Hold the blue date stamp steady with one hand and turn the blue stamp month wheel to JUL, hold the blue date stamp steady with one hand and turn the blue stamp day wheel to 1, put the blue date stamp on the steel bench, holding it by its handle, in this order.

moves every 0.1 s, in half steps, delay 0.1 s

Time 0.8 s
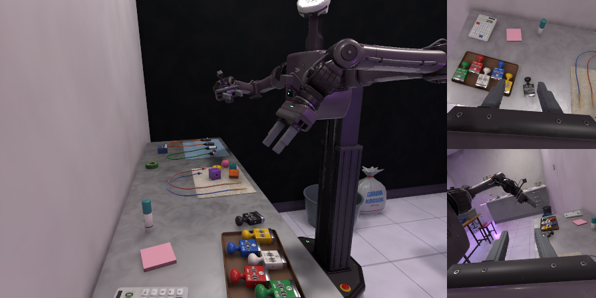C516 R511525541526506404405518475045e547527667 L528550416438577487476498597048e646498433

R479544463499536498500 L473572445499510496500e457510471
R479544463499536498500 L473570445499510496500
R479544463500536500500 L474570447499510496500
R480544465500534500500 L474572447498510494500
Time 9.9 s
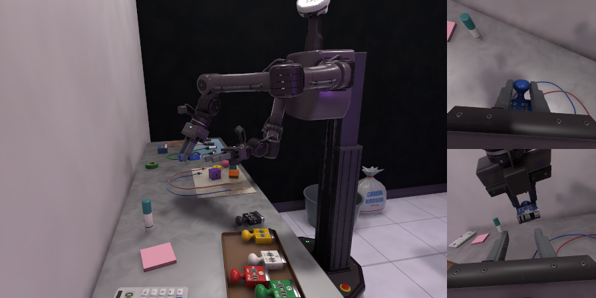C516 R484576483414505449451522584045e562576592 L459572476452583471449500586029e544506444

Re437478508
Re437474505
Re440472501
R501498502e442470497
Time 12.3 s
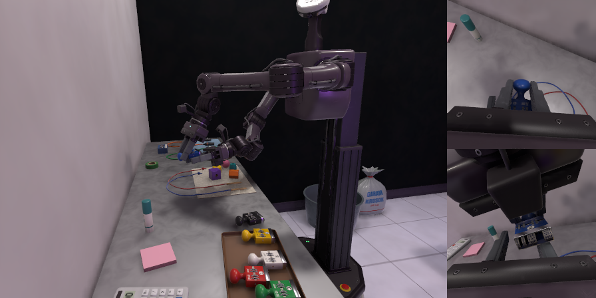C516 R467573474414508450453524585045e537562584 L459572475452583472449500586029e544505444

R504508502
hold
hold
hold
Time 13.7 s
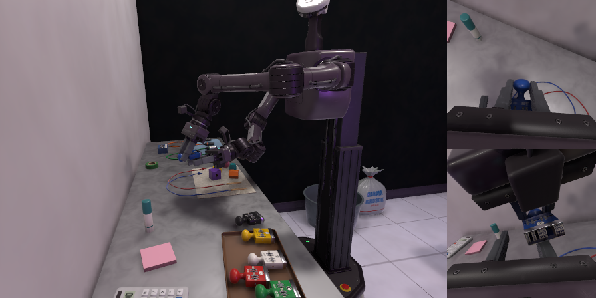C516 R469575471414508450452523585045e538562581 L459572476452583471449500586029e544506444

R500490503
R497492500
R492494496
hold
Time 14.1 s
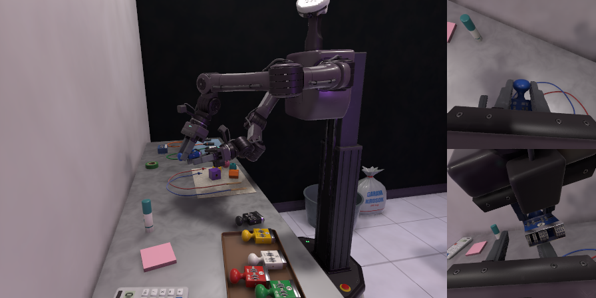C516 R468574471414508450453523585045e538562581 L459572476452583471449500586029e544505444

R497496500
R501502502
R504508502
hold
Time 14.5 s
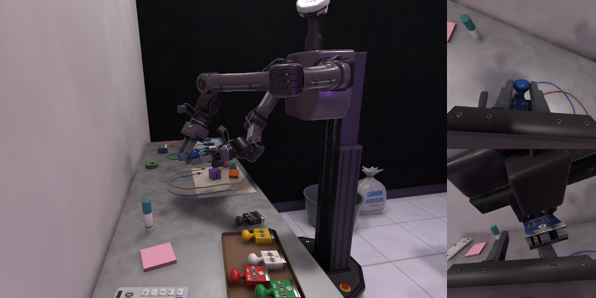C516 R467574470414508450453524585045e538561580 L459572476452583471449500586029e544505444

R502504503
hold
hold
R526498523
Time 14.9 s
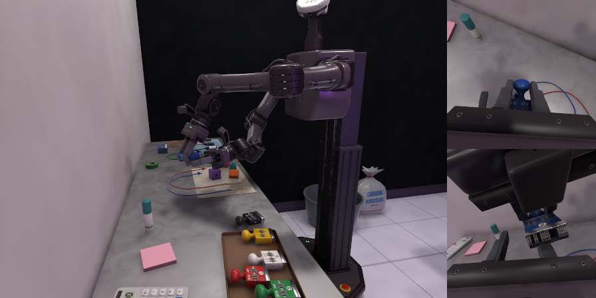C516 R467575470414508450453523585045e538561580 L459572476452583471449500586029e544506444

R553496543
R568492554 L503496505
R570490561
R557488573
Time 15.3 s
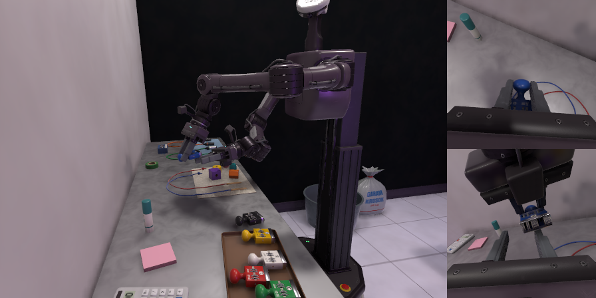C516 R477574477414508450452523585045e539565588 L459572476452583471449500586029e544506444

R539484583 L502500499
R519480589 L506506491498500501500
R510478593 L509512481498500504500
R507478596e491484587 L514520471499502506500
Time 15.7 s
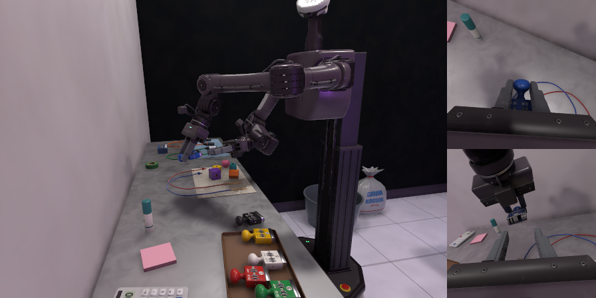C516 R486571495414508450452523585045e540567604 L460573475452583471449501586029e545506443

R507476596e492478589 L517524461499504506500
R506476591e498476587 L520530452497506507500
R506478587e503472584 L522536445496506508500
R505482573e504472568 L524538441496506508500
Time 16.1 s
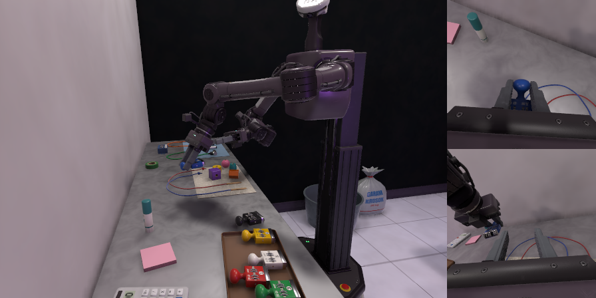C516 R487567515414508450452523585045e539563624 L463579466447580471452500588029e553509436

R504486554 L524540441496506508500
R501492529 L523544442496506508500
L522548448496504508500
L515552462497504507500
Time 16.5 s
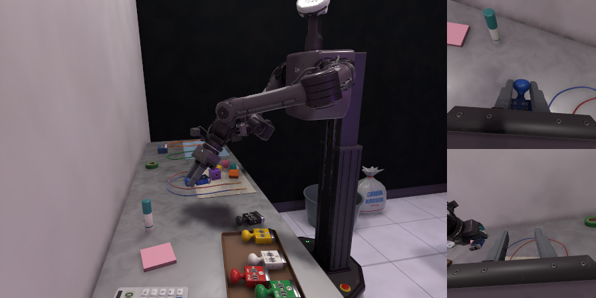C516 R487564527414508450452523585045e540558636 L468589453442576471456500590029e566512427

L510554480
L505548494
L501540502
L501530502e487506506
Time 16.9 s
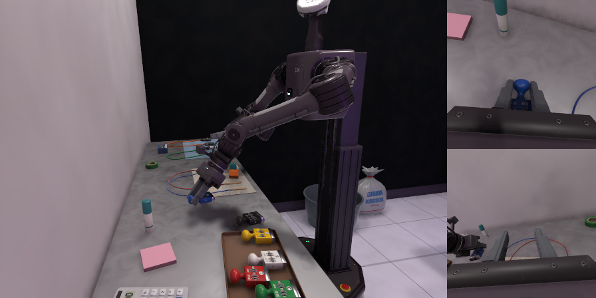C516 R487564527414508450453523585045e540558636 L470601447439574471457500590029e570515426

L502518503
L502506503
L503502500498500501500
L501498502
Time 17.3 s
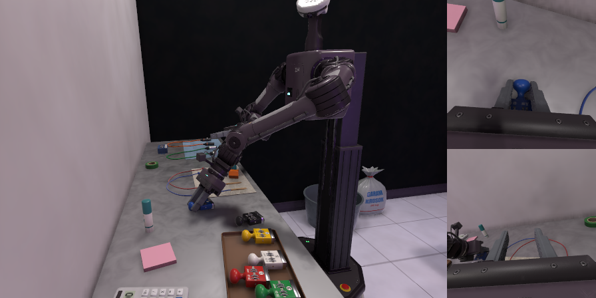C516 R487564527414508450453523585045e540558636 L470606447439574471457500590029e568516427

R502498503
L501500502500500500516
hold
hold
hold
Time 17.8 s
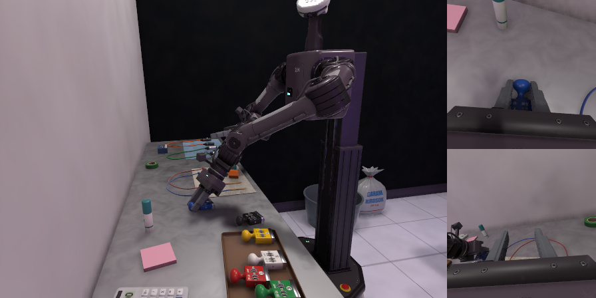C516 R487564527414508450453523585045e540558636 L469606447439574471457500590029e568516427

hold
hold
L505494504501500502510
L516478508
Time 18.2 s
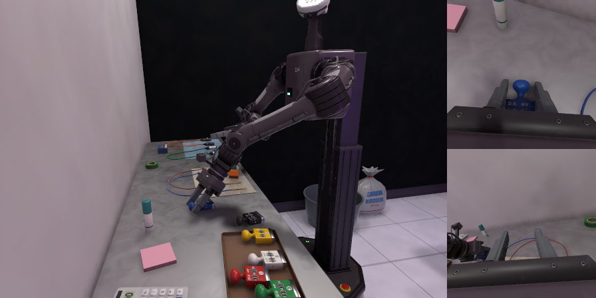C516 R487564527414508450453523585045e540558636 L469606447439574471457500590045e568516427

L526460513
L536442519
L543432523
L548428522
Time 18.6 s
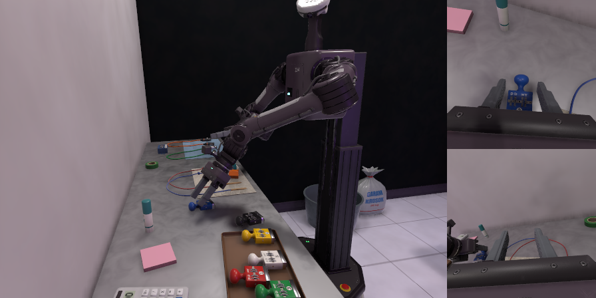C516 R487564527414508450453523585045e540558636 L475598449438573471457499590055e573514424

L545430522
L540440521
L530454515
L517476507
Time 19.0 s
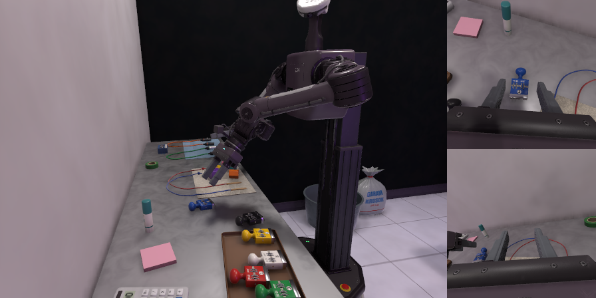C516 R487564527414508450453523585045e540558636 L484583454438573471457499590055e580510421

L505490504
hold
hold
hold
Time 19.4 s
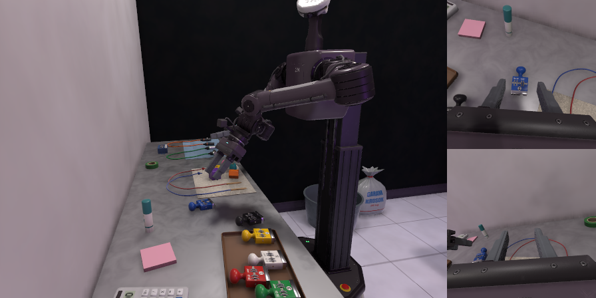C516 R487564527414508450453523585045e540558636 L486580455438573471457499590055e581509421

hold
hold
hold
hold
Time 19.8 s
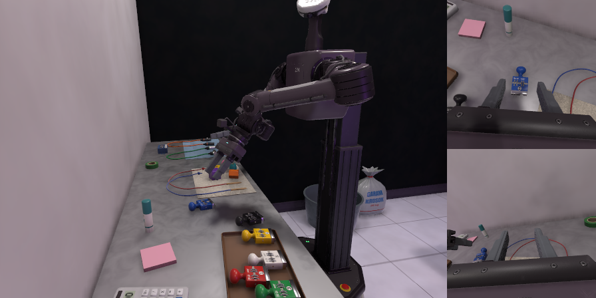C516 R487564527414508450453523585045e540558636 L486580455438573471457499590055e581509421

hold
hold
hold
hold
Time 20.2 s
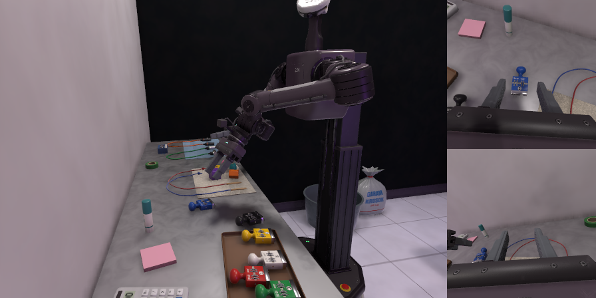C516 R487564527414508450453523585045e540558636 L486580455438573471457499590055e581509421

done
